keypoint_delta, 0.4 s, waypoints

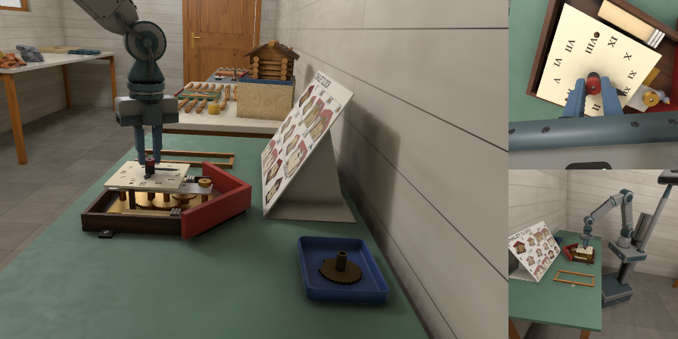R -200 253 731, -1 100 0, 87 0 50, 19. Base. Camera 1186, 2 35 94, 100 -5 0

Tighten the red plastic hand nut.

R501501500516500525486500471 B500500500
